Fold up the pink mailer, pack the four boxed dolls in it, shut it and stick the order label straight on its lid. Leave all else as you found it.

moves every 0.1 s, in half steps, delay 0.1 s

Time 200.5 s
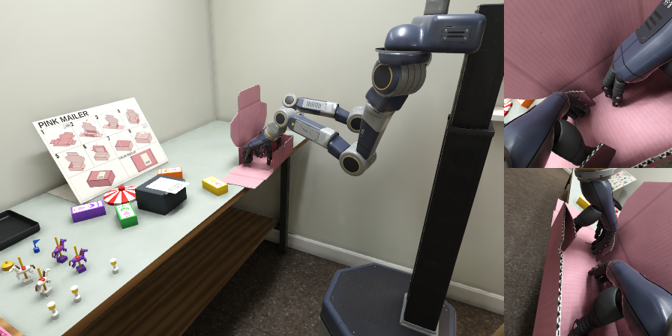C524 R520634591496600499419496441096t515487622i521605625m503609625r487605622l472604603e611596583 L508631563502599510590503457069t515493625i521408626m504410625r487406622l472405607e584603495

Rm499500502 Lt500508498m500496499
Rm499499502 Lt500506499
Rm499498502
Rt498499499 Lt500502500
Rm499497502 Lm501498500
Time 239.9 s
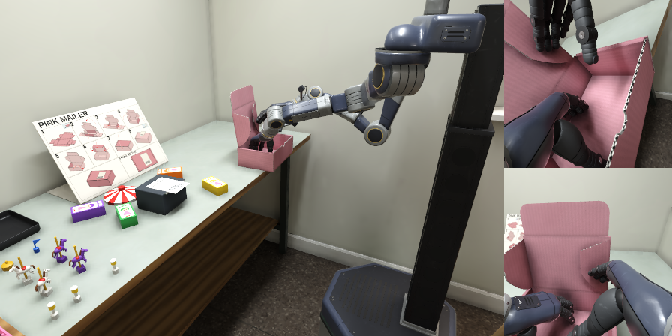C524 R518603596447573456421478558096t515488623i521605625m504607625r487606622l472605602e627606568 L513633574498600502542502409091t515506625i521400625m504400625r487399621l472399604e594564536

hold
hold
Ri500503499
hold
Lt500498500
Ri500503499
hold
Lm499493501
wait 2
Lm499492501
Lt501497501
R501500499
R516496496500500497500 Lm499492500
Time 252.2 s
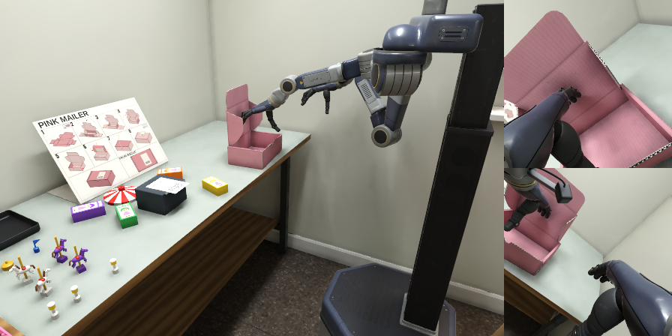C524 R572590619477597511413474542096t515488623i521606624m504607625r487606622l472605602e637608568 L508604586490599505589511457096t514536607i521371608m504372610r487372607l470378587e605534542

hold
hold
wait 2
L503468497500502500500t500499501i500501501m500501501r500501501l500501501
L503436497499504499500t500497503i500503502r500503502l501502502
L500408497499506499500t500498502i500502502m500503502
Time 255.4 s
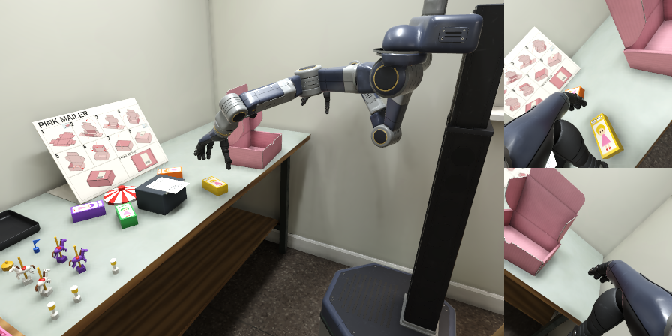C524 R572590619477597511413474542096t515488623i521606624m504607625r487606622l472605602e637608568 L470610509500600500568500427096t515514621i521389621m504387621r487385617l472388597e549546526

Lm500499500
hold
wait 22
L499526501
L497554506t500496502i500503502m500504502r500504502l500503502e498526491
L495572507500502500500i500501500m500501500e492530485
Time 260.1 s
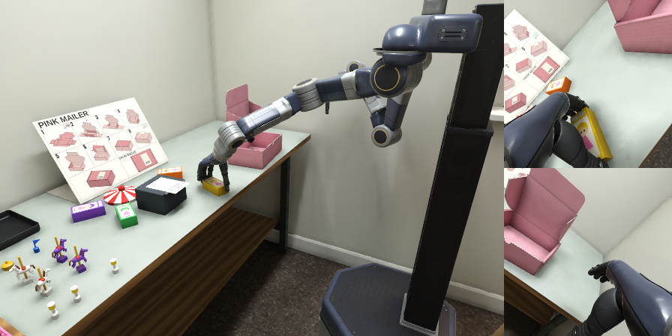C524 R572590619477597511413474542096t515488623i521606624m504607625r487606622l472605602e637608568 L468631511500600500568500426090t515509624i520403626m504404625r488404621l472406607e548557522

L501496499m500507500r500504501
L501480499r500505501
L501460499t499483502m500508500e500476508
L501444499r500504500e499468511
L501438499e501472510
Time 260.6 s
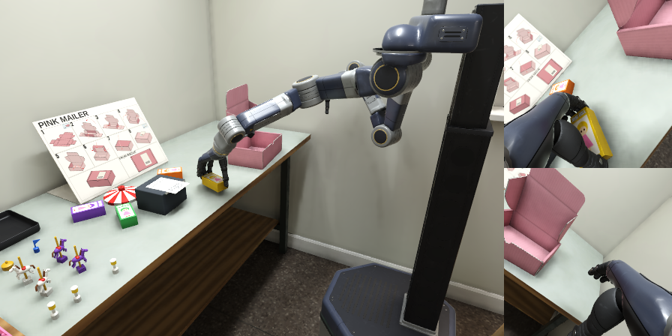C524 R572590619477597511413474542096t515488623i521606624m504607625r487606622l472605602e637608568 L468623511500600500568500426087t516506624i520404626m504404625r487404622l472406608e548552524

L503460500e500482506
hold
L501500499
hold
hold
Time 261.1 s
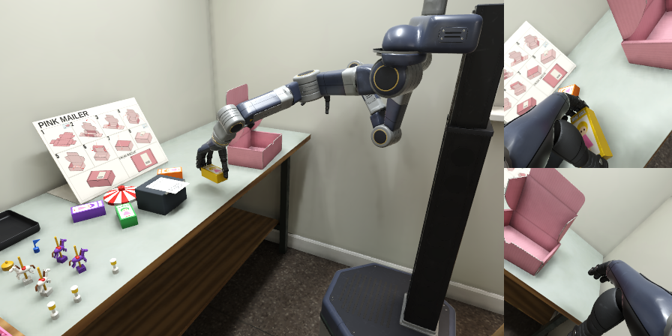C524 R572590619477597511413474542096t515488623i521606624m504607625r487606622l472605602e637608568 L468618511500600500568500426087t516506624i520404626m504404625r487404622l472406608e548550525

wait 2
L501470499t498483502r501505500
L507444502
L528432515500496500500e528466528
L552438531500492500500e553464543
L578456550500490500500e581472553
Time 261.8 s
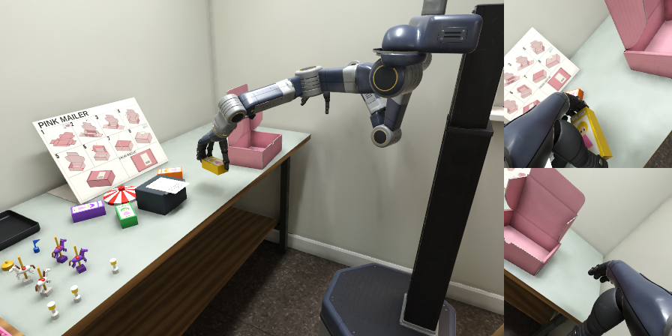C524 R572590619477597511413474542096t515488623i521606624m504607625r487606622l472605602e637608568 L470609512500600500569500427087t515506624i520404626m504404625r488404621l472406608e551545528

L596478561500488500500e608484556
L605488567500488500500e622490548
L603490568500488500500e631486537
L597492574500486500500e632482523
L590494581500486497500
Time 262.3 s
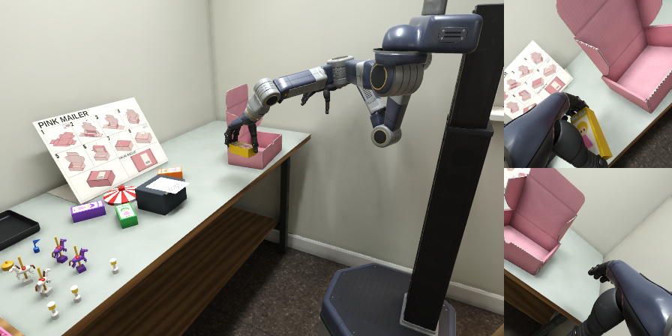C524 R572590619477597511413474542096t515488623i521606624m504607625r487606622l472605602e637608568 L495602529499600500576501435087t515506624i520404626m504404625r488404621l472406608e582540541

L576496593500488497500
L559496603500488500500e595484492
L547500611500486500500e571482489
Re500498500 L539502614500486500500e549490491
L520504617500488500500
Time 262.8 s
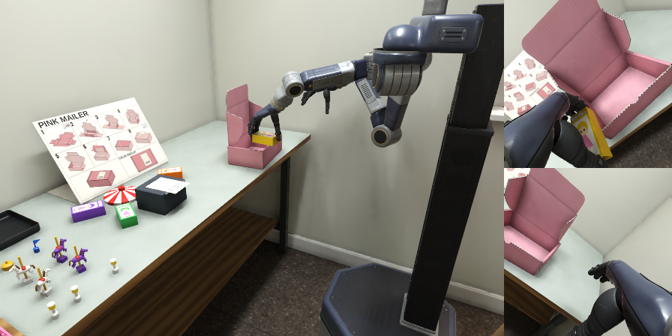C524 R572590619477597511413474542096t515488623i521606624m504607625r487606622l472605602e637608568 L515601556500600500584500446087t515506624i520404626m504404625r488404621l472406608e611536540

L503506619500486500500
L491510611501486499500
L484510601503488500500
L483508583503490500500
L489506565500492500500t498484502m501507500r500505501e455520504
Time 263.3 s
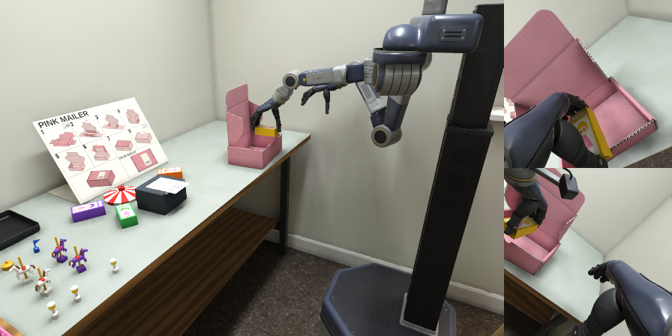C524 R572590619477597511413474542096t515488623i521606624m504607625r487606622l472605602e637608568 L516604587500600500590500456087t515506624i520404626m504404625r488404621l472406608e608542541

L494504535e472506502
L498498510503498500500e492500500
hold
hold
hold
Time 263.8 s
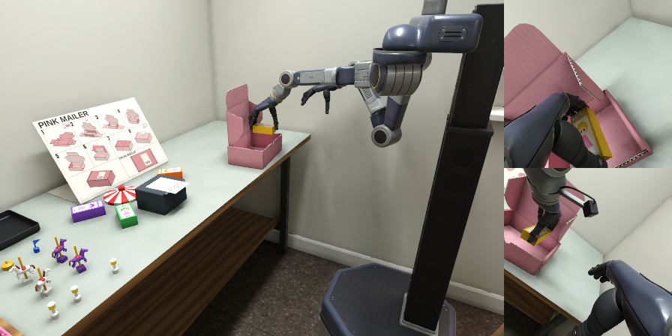C524 R572590619477597511413474542096t515488623i521606624m504607625r487606622l472605602e637608568 L514605597500600500591500460087t515506624i521404626m504404625r488404622l472406608e602544541

L500500497
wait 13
Lt500484502r500504500
hold
L500500497
L499518499
L494542500
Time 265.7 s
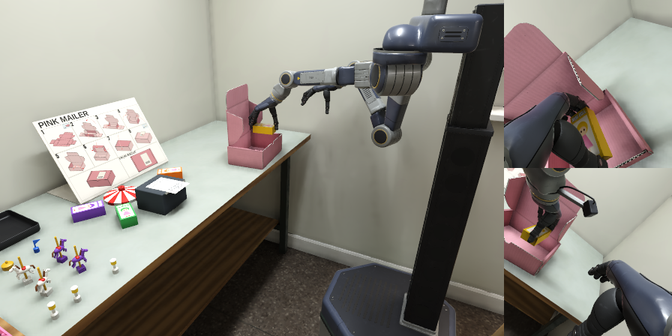C524 R572590619477597511413474542096t515488623i521606624m504607625r487606622l472605602e637608568 L514605597500600500591500459087t515506624i521404626m504404625r487404622l472406608e602544541

L492562500
L490572501
L491570502e471538492
L491560502e471532492
L494546500e475528493
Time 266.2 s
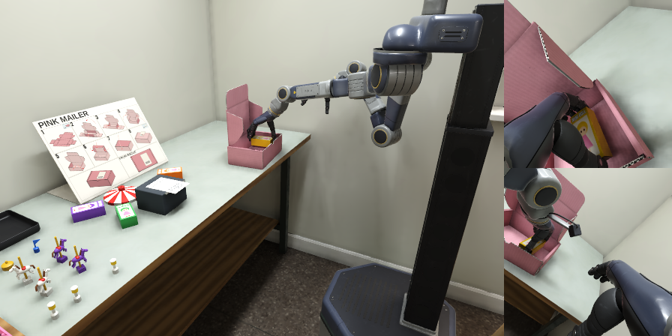C524 R572590619477597511413474542096t515488623i521606624m504607625r487606622l472605602e637608568 L511621598500600500591500459087t515506624i521404626m504404625r487404621l472406608e596554540

L496536498t499488502i500507501m500506500e482522492
L499518499t500495501i500503500m500502500r500501500e487512495
L500504497t500501500i500499500m500499500r500499500l500499500e496504498
Lt500501500i500498500m500498500r500498500l500498499e497500500
L501498499t500502500i500498501m500497500r500497500l500497499
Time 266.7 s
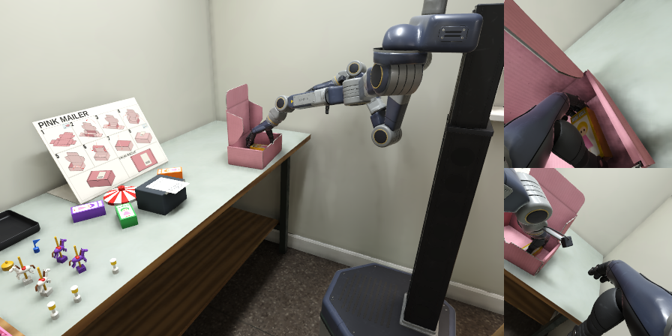C524 R572590619477597511413474542096t515488623i521606624m504607625r487606622l472605602e637608568 L510630598500600500591500459090t515508624i521403625m504403625r487404621l472406608e592558538

Lt500503500i500499501m500496500r500496500l500495498
Lt500504499i500494499m500492500r500491500l499490495
Lt500503499i500494498r500493500
Li500494498
Lt500499500r500499500
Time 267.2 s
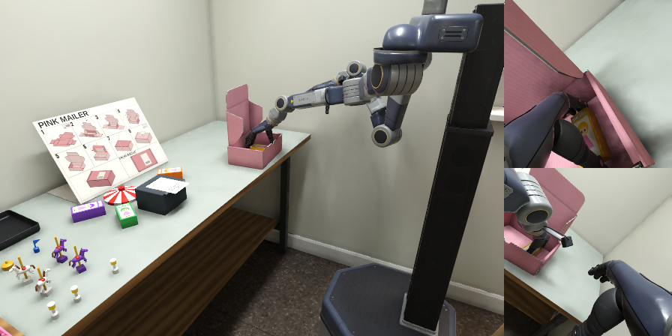C524 R572590619477597511413474542096t515488623i521606624m504607625r487606622l472605602e637608568 L510630598500600500591500459096t515514623i521396625m504395625r487394622l472398604e592558538

Li501500500l500498499
Li500501501
hold
hold
hold
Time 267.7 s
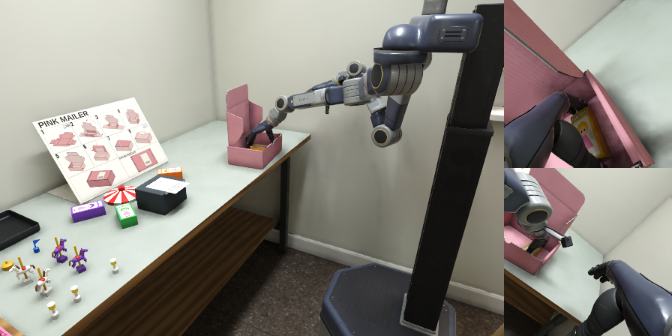C524 R572590619477597511413474542096t515488623i521606624m504607625r487606622l472605602e637608568 L510630598500600500591500459096t515512623i521395624m504394625r487393622l472396602e592558538

hold
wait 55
L500498497e498524491
Le495540486
Le495540483
Le492536483
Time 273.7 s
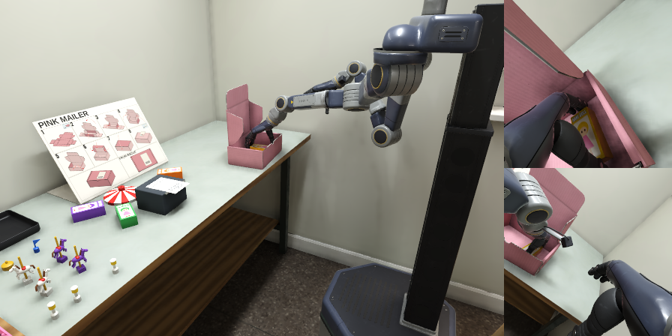C524 R572590619477597511413474542096t515488623i521606624m504607625r487606622l472605602e637608568 L510630598500600500591500459096t515512623i521396625m504394625r487393622l472396602e592563537

Le489534483
Le487532482
Le485532481
Le482530481
Le481528479
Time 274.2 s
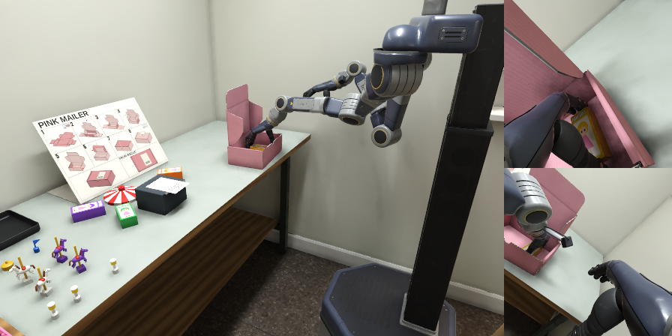C524 R572590619477597511413474542096t515488623i521606624m504607625r487606622l472605602e637608568 L510630598500600500591500459096t515512623i521396625m504394625r487393622l472396602e590572532

Le478526479
Le475524479
Le475522479
Le474520480
Le473518479
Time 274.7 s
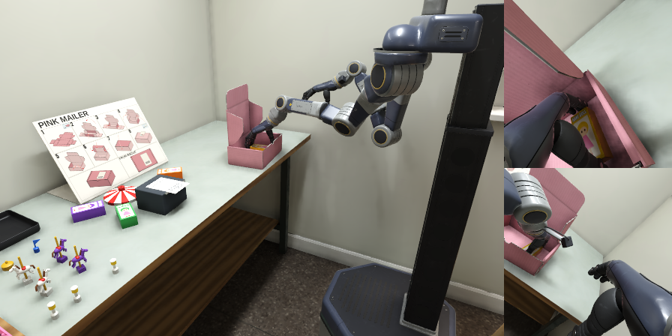C524 R572590619477597511413474542096t515488623i521606624m504607625r487606622l472605602e637608568 L510630598500600500591500459096t515512623i521396625m504394625r487393622l472396602e585579526

Le471514480
Le471512480
Le470510482
R491498481 L502478496
R476498456501500501500 L504446496
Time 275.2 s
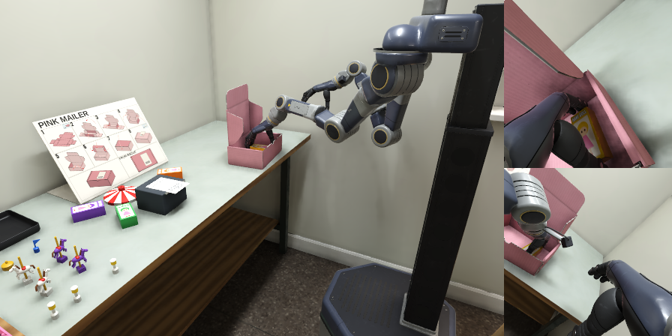C524 R572590619477597511413474543096t515488623i521606624m504607625r487606622l472605602e637608568 L510630598500600500591500459096t515512623i521396625m504394625r487393622l472396602e577584521

R465496432503502503500 L506414497
R453494413504504504500 L504392496
R445494401503504506500 L504378496
R441494394503504506500 L506370495
R441494394503504506500 L506368495
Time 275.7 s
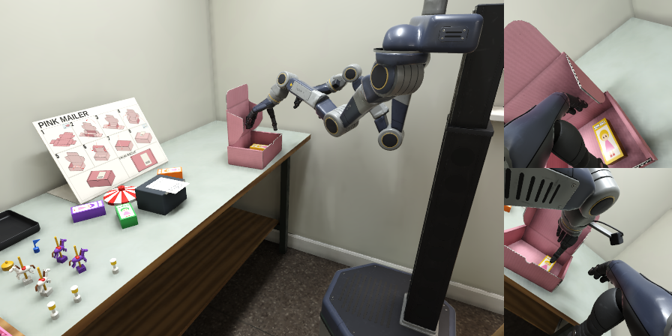C524 R559590598474596514415470544096t515488623i521606624m504607625r487606622l472605602e640609563 L511603598500600501591501459096t515512623i521396625m504394625r487393622l472396602e577580524

R444496400501504504500 L506368495
R453496413503504503500 L506368495
R461496427503504503500 L506368495
R474496451 L507368496e464422522
R491498478 L507370496e455418514
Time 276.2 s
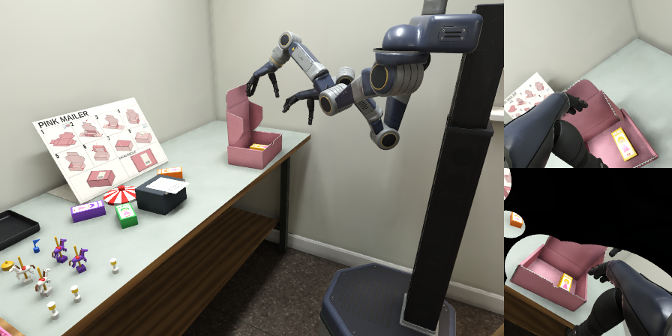C524 R545588574471594517418466546096t515488623i521606624m504607625r487606622l472605602e633608564 L513566597500600501591500459096t515512623i521396625m504394625r487393622l472396602e574564533

L501402472500500503500
L493448436504502507500
L486502407507504510500
L479542391507504510500
L478564384505504512500
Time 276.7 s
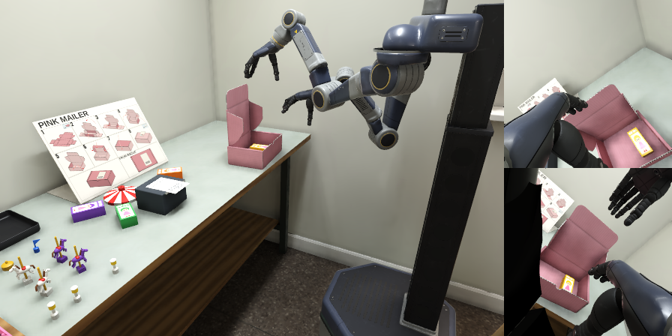C524 R545588573471594517418467547096t515488623i521606624m504607625r487606622l472605602e632607564 L511552583494600504590507458096t515512623i521396625m504394625r487393622l472396602e567560532

L478568384505504512500
L480568386505504512500
L478568384505504514500
L478566384506504513500
L480566386505504512500
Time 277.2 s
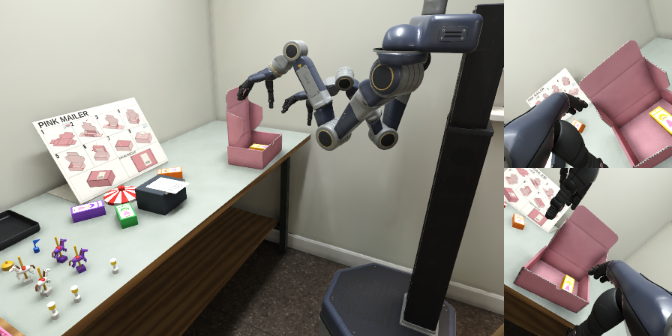C524 R545588573471594517418467547096t515488623i521606624m504607625r487606622l472605602e632607564 L504570552482598510587521455096t515512623i521396625m504394625r487393622l472396602e569588513

L480564389505504512500
L482560394505502512500
L484552409504502510500
L487544423502502509500
L491528449503502506500
